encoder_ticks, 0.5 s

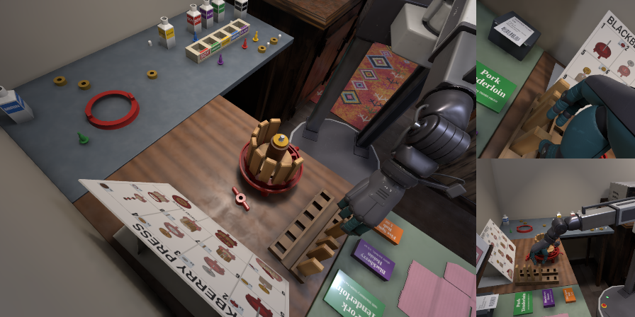R joints 15 84 163 -9 -48 16, 776 -197 149, 1 1 -100, 89 -45 0, 28, tips 15 26 122, 24 69 123, 6 69 123, -9 32 78, -18 32 70. Torso joints 717. Base. Camera 1023 -443 641, -53 -9 -85, -33 94 10
2216,3002,163,1944,1506,2233,28,15,26,122,24,69,123,6,69,123,-9,32,78,-18,32,70,717,0,0,2048

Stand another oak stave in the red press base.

2216,2981,168,1937,1521,2237,19,15,31,122,24,67,123,6,62,123,-9,31,78,-18,32,71,718,0,0,2048
